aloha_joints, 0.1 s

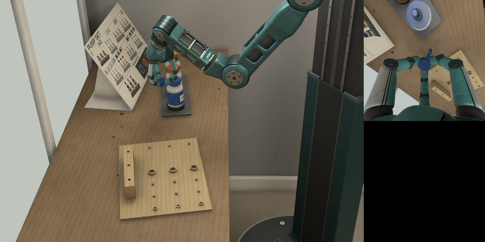R joints 46 28 99 -31 -97 -141, 366 -379 172, 1 -3 -100, 13 99 -3, 22, tips 0 -20 151, 16 10 151, -17 10 151. Torso joints 779. Base. Camera 1084 1072 1094, -40 -73 -56, -86 51 -5
[0.801, 0.494, 1.732, -0.543, -1.695, -2.458, 0.15, 0.000, -0.020, 0.151, 0.016, 0.010, 0.151, -0.017, 0.010, 0.151, 0.779, 0.000, 0.000, 0.000]

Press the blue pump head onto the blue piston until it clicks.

[0.866, 0.552, 1.742, -0.593, -1.787, -2.439, 0.05, 0.000, 0.008, 0.134, -0.016, -0.010, 0.126, 0.017, -0.010, 0.124, 0.779, 0.000, 0.000, 0.000]
